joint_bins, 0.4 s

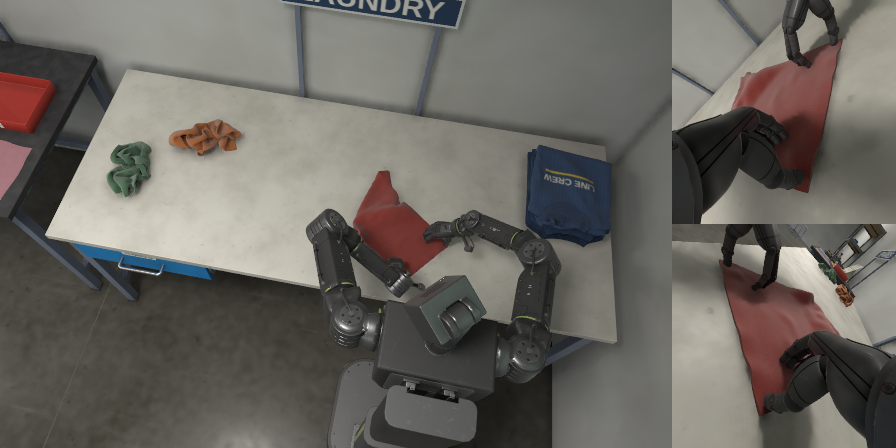R joints 84 15 -131 63 -22 33 94, 543 -33 814, 0 1 -100, 2 100 1, 46, tips 12 10 104, 17 68 105, 3 68 105, -11 69 102, -23 71 92. L joints 80 26 -130 121 22 -80 129, 393 90 814, 0 0 -100, -99 -15 0, 46, tips 12 -10 104, 17 -69 105, 3 -68 105, -10 -69 102, -23 -71 92. Torso joints 764. Base. Camera -287 199 2467, 45 7 -89, 20 -98 2

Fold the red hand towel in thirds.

128 127 128 127 128 128 128 67 129 145 125 128 118 127 128 123 127 128 123 128 128 123 128 128 128 128 127 128 129 128 72 129 112 125 128 136 127 128 133 127 128 132 128 128 133 128 128 128 128 128
